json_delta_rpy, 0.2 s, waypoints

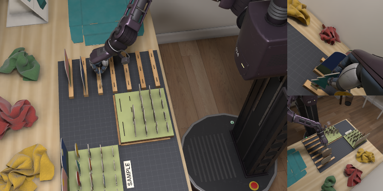R 604 -127 132, 7 0 -100, 100 -3 7, 0, tips 13 32 104, 14 44 105, 6 37 59, -8 34 53, -18 33 49. Base. Camera 571 720 1206, -9 -55 -83, -99 16 0

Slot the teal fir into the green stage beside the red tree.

{"arm": {"position": {"x": -56.5, "y": 69.9, "z": 10.8}, "rotation": {"roll": 0.2, "pitch": 0.0, "yaw": -4.0}, "thumb": {"thumb_x": 0.4, "thumb_y": 5.0, "thumb_z": -0.8}, "index": {"index_x": 0.6, "index_y": -4.1, "index_z": -1.4}, "middle": {"middle_x": 0.0, "middle_y": 0.0, "middle_z": -1.4}, "ring": {"ring_x": 0.0, "ring_y": 0.0, "ring_z": -1.8}, "little": {"little_x": -0.2, "little_y": 0.0, "little_z": -1.4}}, "base": {"forward": -0.4, "left": -0.1, "turn_left": 0.0}}
